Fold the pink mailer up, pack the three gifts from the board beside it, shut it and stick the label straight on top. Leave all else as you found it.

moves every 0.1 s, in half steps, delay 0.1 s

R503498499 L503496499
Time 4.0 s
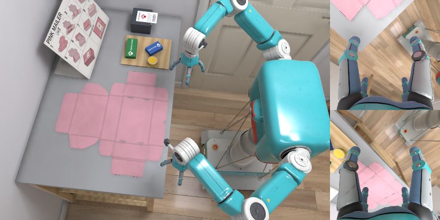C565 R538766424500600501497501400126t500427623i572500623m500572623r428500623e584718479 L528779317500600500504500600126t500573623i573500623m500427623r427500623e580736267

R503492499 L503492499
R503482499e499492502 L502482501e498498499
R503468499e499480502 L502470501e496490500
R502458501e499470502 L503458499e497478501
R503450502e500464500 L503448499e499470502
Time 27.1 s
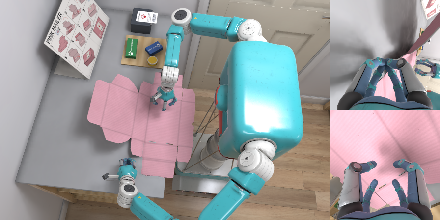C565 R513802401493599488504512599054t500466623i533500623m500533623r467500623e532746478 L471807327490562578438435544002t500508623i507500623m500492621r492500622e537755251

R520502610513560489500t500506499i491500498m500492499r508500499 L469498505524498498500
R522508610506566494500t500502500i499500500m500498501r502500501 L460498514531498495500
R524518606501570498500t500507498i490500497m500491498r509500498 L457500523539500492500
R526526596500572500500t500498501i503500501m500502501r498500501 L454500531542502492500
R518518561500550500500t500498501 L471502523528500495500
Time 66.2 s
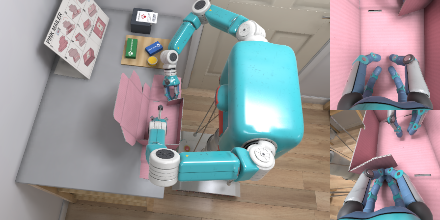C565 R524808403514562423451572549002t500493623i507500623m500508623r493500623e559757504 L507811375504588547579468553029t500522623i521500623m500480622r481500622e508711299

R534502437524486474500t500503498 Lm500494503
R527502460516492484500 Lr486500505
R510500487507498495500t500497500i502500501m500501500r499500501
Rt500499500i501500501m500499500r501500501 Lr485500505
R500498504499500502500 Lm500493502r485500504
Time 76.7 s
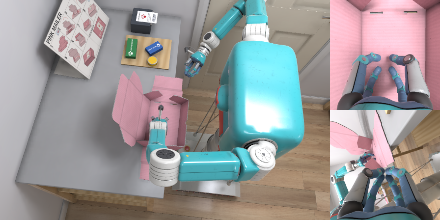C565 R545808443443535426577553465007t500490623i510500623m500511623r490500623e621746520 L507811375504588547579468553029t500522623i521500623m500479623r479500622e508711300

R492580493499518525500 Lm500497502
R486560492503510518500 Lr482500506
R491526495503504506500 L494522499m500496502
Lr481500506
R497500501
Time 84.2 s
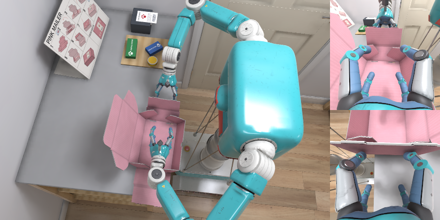C565 R515796402493579439436543563104t500441623i558500623m500558623r442500623e549746500 L509788354510527596572432512081t500549623i546500624m500455624r454500623e544753245

L502508497t500493500i488500500m500510500r512500500
L503506499t500492500i495500500m500506500r505500500
R503500499 L503506499t500488500i490500500m500513500r510500500
L501508498t500488500i494500500m500506500r506500500
L501508498t500487499i487500499m500512499r513500499e499502502
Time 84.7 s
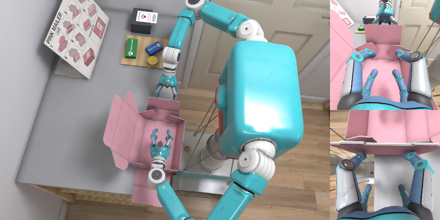C565 R515796402493579440437543564104t500441623i559500623m500558623r442500623e548746500 L509790353510528596572432512053t500535624i533500624m500468624r467500624e545755245

R500498500502500501500 L504506498t500488499i493500499m500507499r506500499e499502502
L502506497t500488500i488500500m500513500r512500500e503504499
R503498499 L502508497t500497499i494500498m500507498r506500498e502506501
L501508498t500489495i481500492m500519492r519500492e501506503
R500498500503500499500 L502510497t500496500i495500500m500505500r505500500e502506501
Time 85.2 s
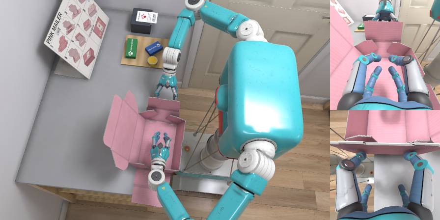C565 R515797402493580440436542564104t500441623i559500623m500558623r442500623e548746500 L510793352510528596572432512025t500520622i519500622m500481622r481500622e545756246

L502510497t500499502i500500502r500500502
R501498498 L502510497t500501503i502500504m500498504r498500504
L502508497t500497501i498500501m500503501r502500501
R503498499502498501500 L503508495t500495500i496500500m500505500r504500500
L502508497t500494500i495500500m500506500r505500500
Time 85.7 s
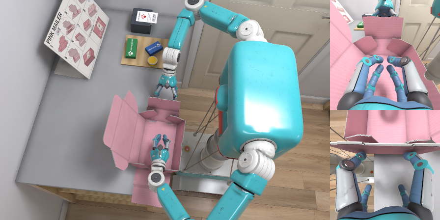C565 R515797402493581441437542565104t500441623i559500623m500558623r442500623e547746499 L510796351510528596572432512013t500514623i513500623m500487623r486500623e546758246

Lt500495500i495500500m500506500r504500500
Lt500495500i495500500m500506500r505500500
Lt500495500i495500500m500506499r505500500
Lt500495500i494500500m500505499r505500500
Lt500495499i494500499r506500499
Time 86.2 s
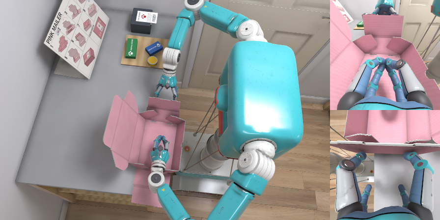C565 R515797402493581442436541565104t500441623i559500623m500558623r442500623e547746499 L510797351510528596572432512001t500507624i509500624m500493624r491500624e546758246

L503496499t500494497i491500496m500510496r508500496
R503498499 L504494500t500493496i491500495m500510495r509500495
R504498498 Li491500495
Lt500494497r508500496
hold
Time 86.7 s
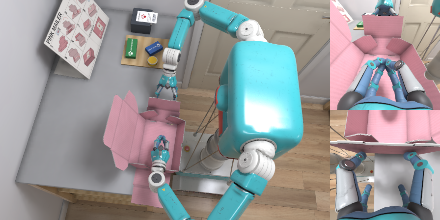C565 R515797401493581442436541565104t500441623i559500623m500558623r442500623e547746499 L510797351510528596572432512000t500506624i508500625m500494625r492500624e546758246

R502496501
L502496501
L501482494500502500500t500497498i495500497m500505497r505500497
L497464485500504500500t500501498i498500497m500501497r502500498
L496456479502506501500t500507499i506500498m500493498r494500499
L496458479t500511499i509500499m500489499r491500499
L494464478500504500500t500507500i507500500m500492500r493500500
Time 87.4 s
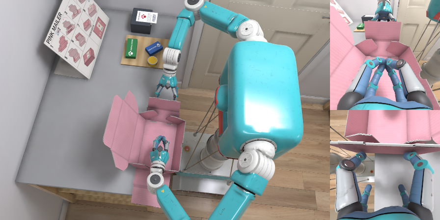C565 R515797401493581442436541565104t500441623i559500623m500558623r442500623e547746499 L510791349513527595572432510003t500509623i509500623m500492623r491500624e546754244

L493472475t500506500i506500500m500493500r494500500
L491478472t500506500i508500500m500492500r492500500
L492480470t500508500i508500500m500492500r492500500
L490480469t500508500i509500500m500491500r492500500
L491484467t500507500i507500500m500493500r493500500
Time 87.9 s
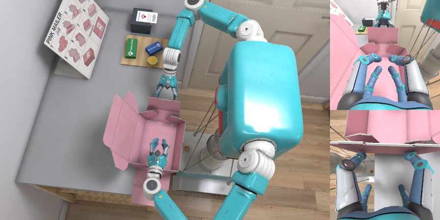C565 R515797401493581442436541565104t500441623i559500623m500558623r442500623e547746499 L507784341514527595573432509028t500521623i520500623m500480623r480500623e548749241

L489486466t500507500i508500500m500492500r492500500
L489486466t500507500i506500500m500493500r493500500e508482491
L490486469t500508500i509500500m500491500r491500500e507482492
L491488472t500506500e506488494
L492492477t500507500i509500500m500492500r491500500
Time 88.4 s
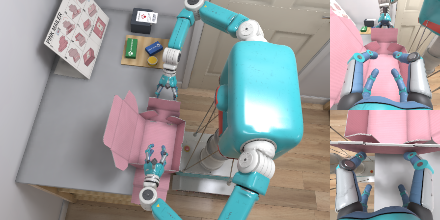C565 R515797401493581442436541565104t500441623i559500623m500558623r442500623e547746499 L504781332514527595573432509051t500533623i531500623m500469623r469500623e551745238

L495492481t500513500i515500500m500486500r485500500
L498498487t500520500i521500500m500479500r479500500
L500506496t500518501i513500501m500487501r487500501
L502514501t500502500i503500500m500496500r497500500
L502522501t500500499i502500499m500498499r498500499
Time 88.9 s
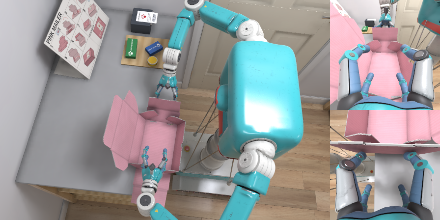C565 R515797401493581442436541565104t500441623i559500623m500558623r442500623e547746499 L503780328514527595573432509092t500554624i552500624m500448624r448500624e552744237

L501520498t500505499i508500499m500492499r492500499
L502512497t500504500i502500500m500498500r498500500
L504506498t500499500i501500500m500499500r499500500
L501506498t500494500m500501500
L501506498t500492500i495500500m500504500r505500500
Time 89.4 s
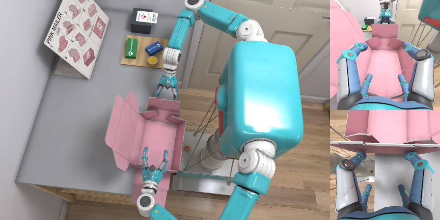C565 R515797401493581442436541565104t500441623i559500623m500558623r442500623e547746499 L503785328514527595573432509097t500556623i555500623m500446623r445500623e552747238

L502506497t500493500i494500500m500506500r506500500
L502508497t500497500i498500500m500501500r502500500
L501508498t500492500i485500500m500514499r515500500
L501510498t500482497i470500495m500527494r529500495
L501510498t500472493i458500487m500539486r542500487
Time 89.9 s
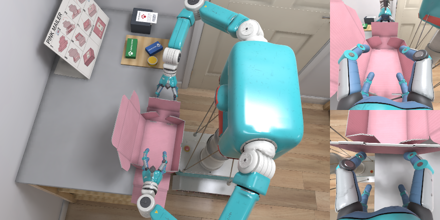C565 R515797401493581442436541565104t500441623i559500623m500558623r442500623e547746499 L503787327514528595573432509078t500547623i549500623m500455624r452500624e552748238

L502508497t500469489i461500482m500537482r539500482
L504508498t500472488i468500482m500531483r532500482
L503506499t500484494i484500494m500516495r515500494
L501506498t500513511i518500513m500483513r482500513
L501508498t500512510i515500511m500486511r485500511
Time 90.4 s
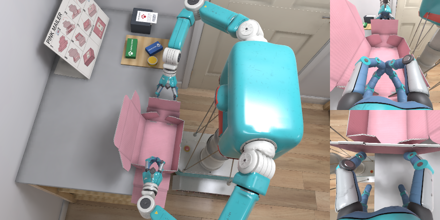C565 R515797401493581442436541565104t500441623i559500623m500558623r442500623e547746499 L503790327514527595573432509001t500508613i506500612m500493612r494500612e552749239

L501510498t500509506i507500506m500491507r492500506
L501514498t500491496i486500493m500510495r513500494
L501510498t500480489i471500482m500525483r528500482
L502510497t500480488i472500480m500526481r527500480
L502508497t500483488i475500480m500525479r525500479
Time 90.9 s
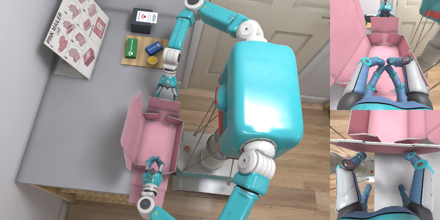C565 R515797401493581442436541565104t500441623i559500623m500558623r442500623e547746499 L503793326514528595573432509003t500510618i506500616m500493617r494500617e552751239

L502510497t500490494i483500488m500518487r517500487
L500512496t500496499i490500495m500511494r510500495
L502510497t500502502i498500500m500502500r502500500
L502508497t500508504i507500504m500494504r493500504
L502506497m500494503
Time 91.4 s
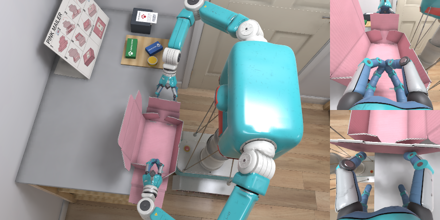C565 R515797401493581442436541565104t500441623i559500623m500558623r442500623e547746499 L503796325514528595573432509003t500509618i506500618m500493618r494500618e553753239

Lt500503502i503500502m500498501r497500502
Lt500488494i484500490m500517489r516500490
Lt500477484i470500475m500530475r530500475
Lt500477482i470500471m500530471r530500471
Lt500485488i477500479m500525479r524500479
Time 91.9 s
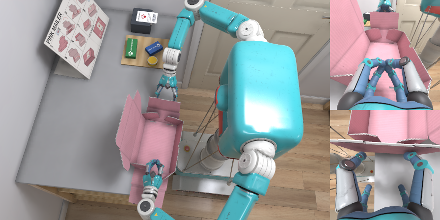C565 R515797401493581442436541565104t500441623i559500623m500558623r442500623e547746499 L504797325514527595573432509001t500508618i505500617m500493618r495500617e553753240

Lt500491494i484500488m500517487r516500488
Lt500510506i511500507m500489506r489500507
Lt500507505i508500506m500492506r492500506
Lt500504504i506500505r494500505
Lt500499501i501500502m500499502r499500502
